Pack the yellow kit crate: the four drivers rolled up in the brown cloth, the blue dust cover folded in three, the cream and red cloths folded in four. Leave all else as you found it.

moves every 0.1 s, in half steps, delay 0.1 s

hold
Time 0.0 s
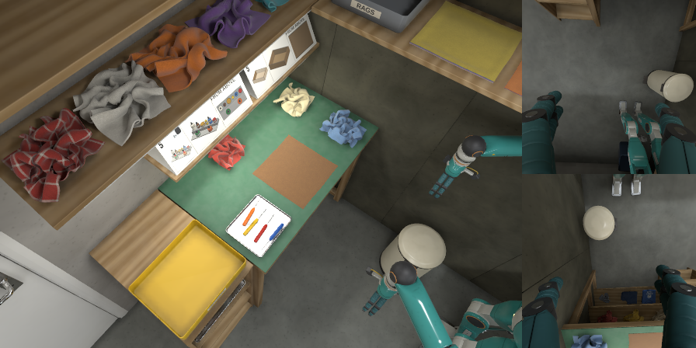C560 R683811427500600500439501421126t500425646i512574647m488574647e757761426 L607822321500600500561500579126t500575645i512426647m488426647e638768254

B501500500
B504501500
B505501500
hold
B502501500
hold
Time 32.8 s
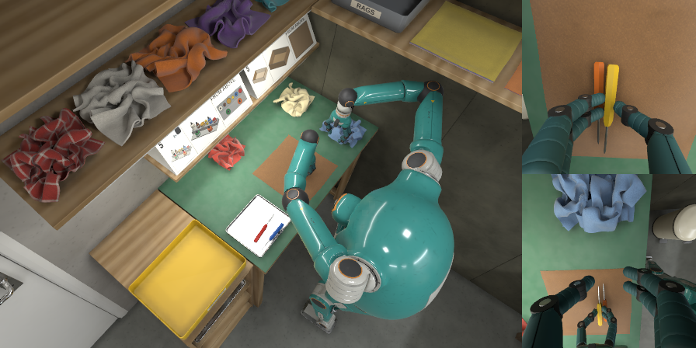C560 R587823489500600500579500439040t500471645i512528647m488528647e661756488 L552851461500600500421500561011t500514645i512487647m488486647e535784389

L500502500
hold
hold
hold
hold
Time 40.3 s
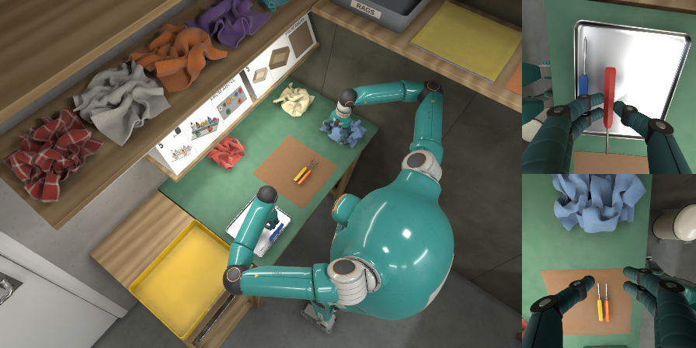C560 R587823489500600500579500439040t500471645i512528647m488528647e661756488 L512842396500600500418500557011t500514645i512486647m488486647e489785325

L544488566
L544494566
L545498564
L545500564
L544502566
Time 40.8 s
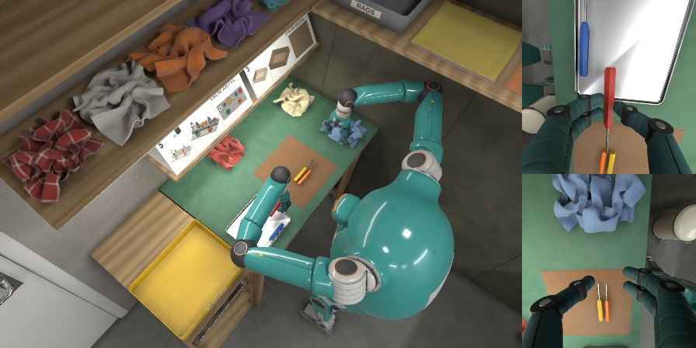C560 R587823489500600500579500439040t500471645i512528647m488528647e661756488 L524840413501600500418501557011t500514645i512486647m488486647e494786345

L544504566
L544504566
L545504564
L545504564
L544504566
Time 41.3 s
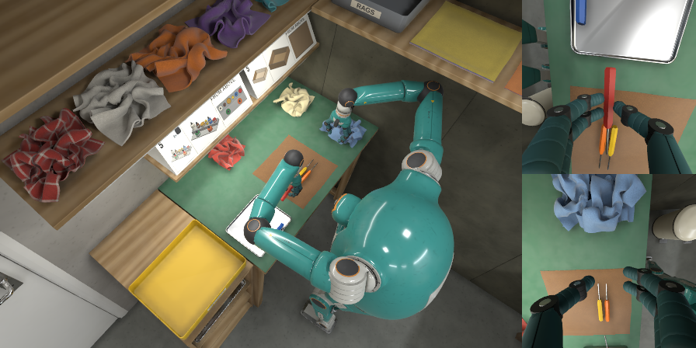C560 R587823489500600500579500439040t500471645i512528647m488528647e661756488 L536841431501600500418501557011t500514645i512486647m488486647e504786364

L544506566
L545508564
L543510563500502500500
L542518562502504501500
L538526557502506501500
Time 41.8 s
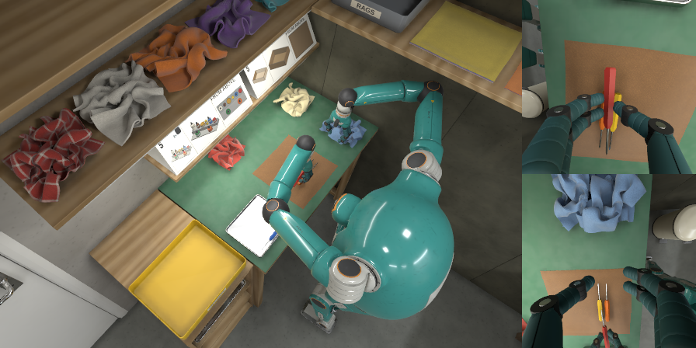C560 R587823489500600500579500439040t500471645i512528647m488528647e661756488 L548843449501600499418501557011t500514645i512486647m488486647e520784380

L528532540502506501500
L515530523502506501500
L506520509502504501500
hold
L500500500
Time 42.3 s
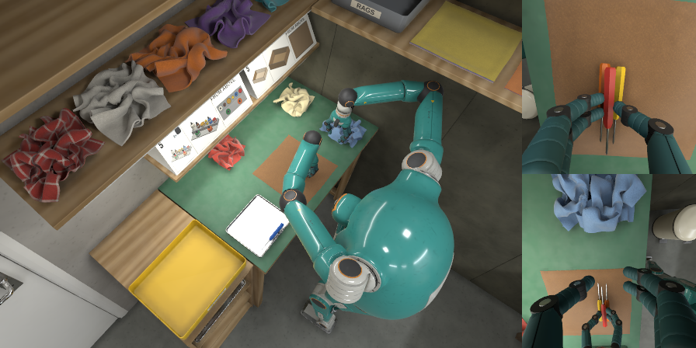C560 R587823489500600500579500439040t500471645i512528647m488528647e661756488 L554850458500600500421500561011t500514645i512486647m488486647e533784388

hold
L500500500
L500504500
L500506500
L500504500
hold
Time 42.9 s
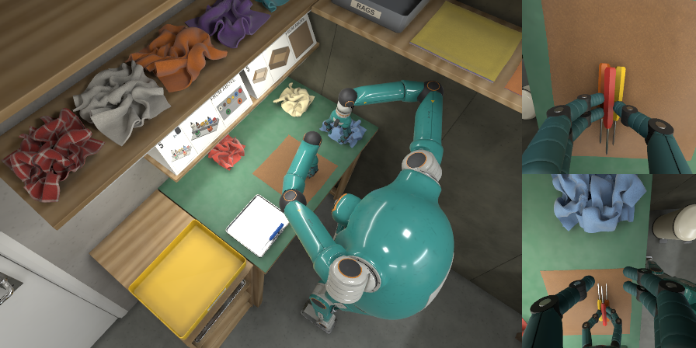C560 R587823489500600500579500439040t500471645i512528647m488528647e661756488 L554850458500600500421500561011t500514645i512486647m488486647e533785387

hold
Lt500495498i500505498m500504498
Lt500499500i500501500m500501500
Lt500502500i500498500m500498500
Lt500503500i500497500m500497500
Lt500504500i500496500m500496500
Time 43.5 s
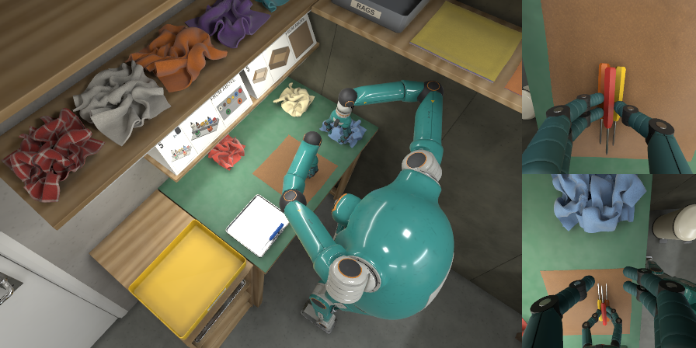C560 R587823489500600500579500439040t500471645i512528647m488528647e661756488 L554851458500600500421500561014t500516646i512485647m488485647e533785387

Lt500504500i500495500m500496500
Lt500504500
Li500498500m500498500
hold
hold
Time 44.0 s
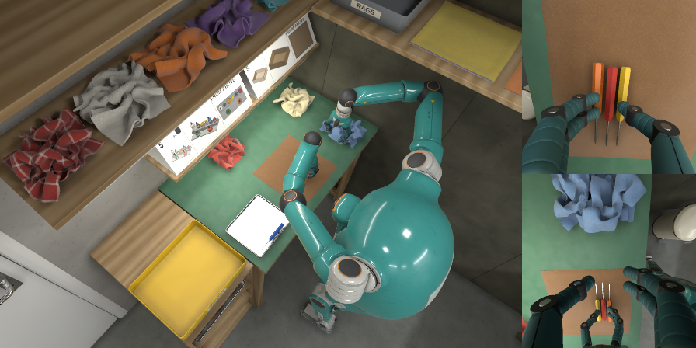C560 R587823489500600500579500439040t500471645i512528647m488528647e661756488 L554851458500600500421500561023t500521646i512480647m488481647e533785387

hold
hold
L498484499
L496466492
L486456475
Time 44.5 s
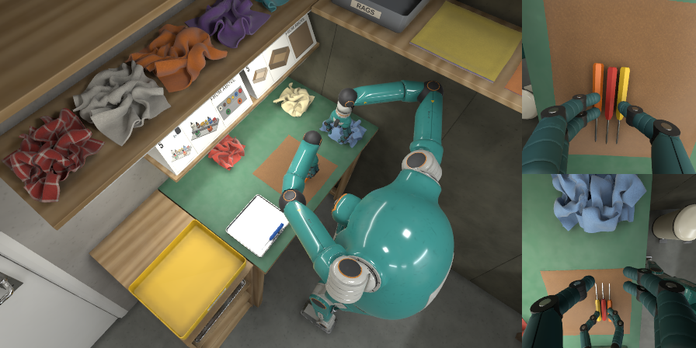C560 R587823489500600500579500439040t500471645i512528647m488528647e661756488 L554848458500600500421500561024t500521646i512480647m488480647e532784387

L476458455
L467468439
L463480432e433512447
L463488429498500499500
L463492429
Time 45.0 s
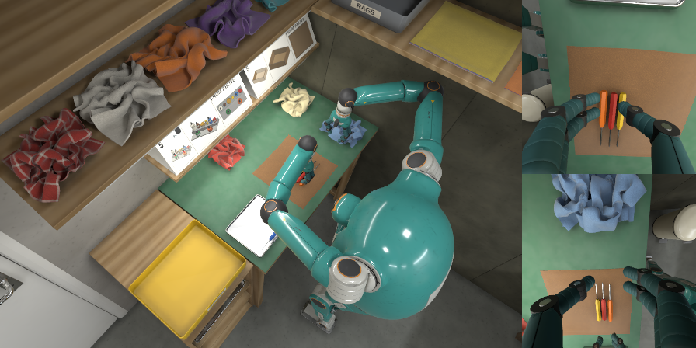C560 R587823489500600500579500439040t500471645i512528647m488528647e662756488 L547839444500600501421499561024t500521646i512480647m488480647e517783378

L461496428
L462500426
L465502425
L467502427
L467502427
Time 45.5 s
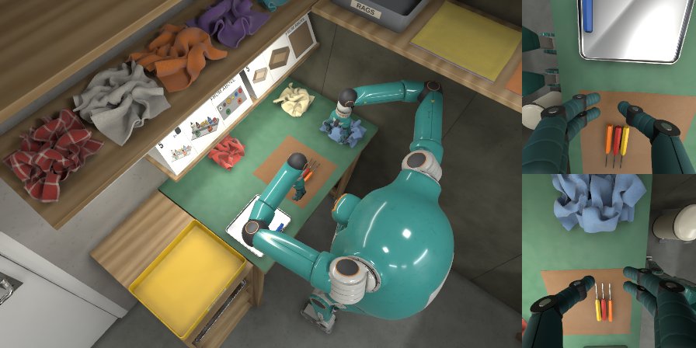C560 R587823489500600500579500439040t500471645i512528647m488528647e662756488 L537839424500600500421500561024t500521646i512480647m488480647e502786360

L467504427
L468506425
L468506425
L469506426
L469508426
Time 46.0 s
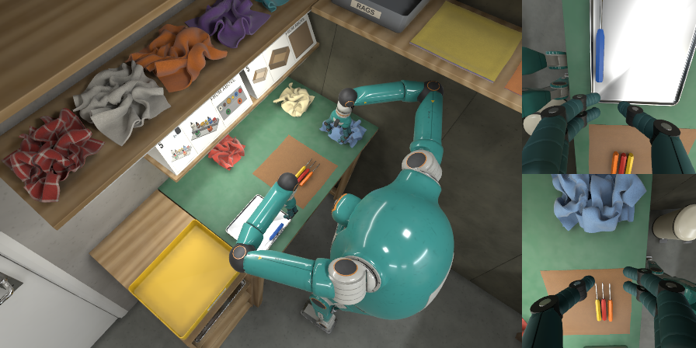C560 R587823489500600500579500439040t500471645i512528647m488528647e662756488 L528840403500600500421500561024t500521646i512480647m488480647e492787340

L469518431
L470530439
L480538459
L490536480
L496522495
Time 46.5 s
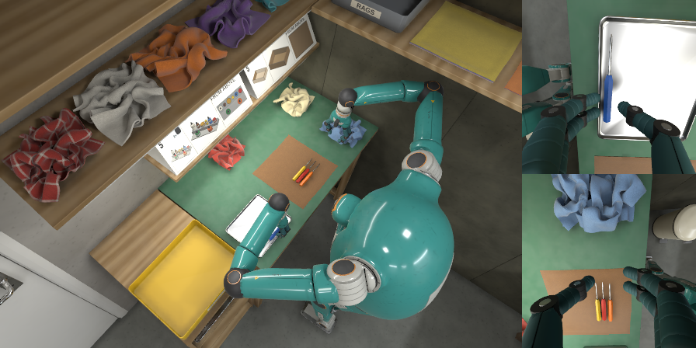C560 R587823489500600500579500439040t500471645i512528647m488528647e662756488 L521847388500600500421500561024t500521646i512480647m488480647e489788321

hold
hold
hold
L497504500
L495508504
L494510505
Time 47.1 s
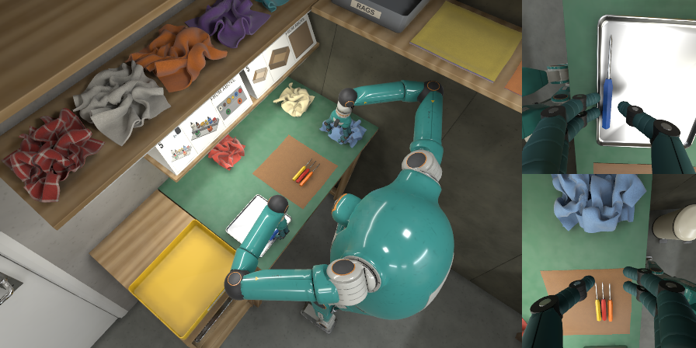C560 R587823489500600500579500439040t500471645i512528647m488528647e661756488 L520849388500600500421500561024t500521646i512480647m488480647e489789320

L495510504501500498500
L496506502
hold
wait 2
L500502500
L499504502
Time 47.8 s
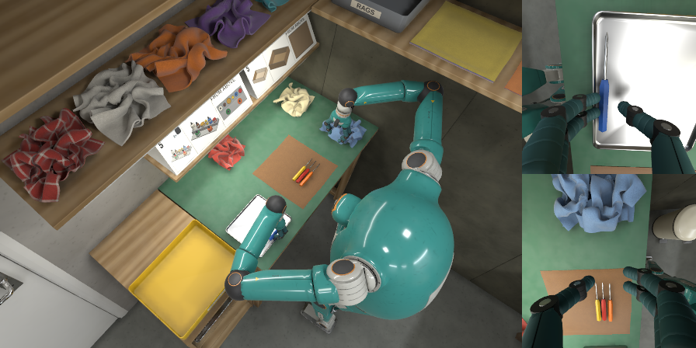C560 R587823489500600500579500439040t500471645i512528647m488528647e661756488 L519851388501600500421501561024t500521646i512480647m488480647e490790320

L498504503
L496504505
L496504505
L496506502
L496506502i500500499
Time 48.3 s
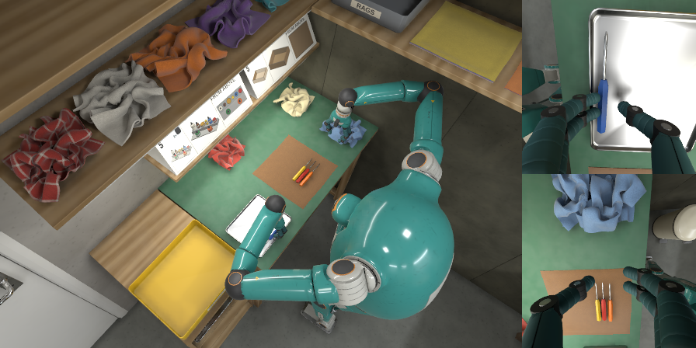C560 R588823489500600500579500439040t500471645i512528647m488528647e661756488 L519852389501600500421501561024t500521646i512480647m488480647e490790320

L495506504
L496504505
L498504503
L496504502
L496506502
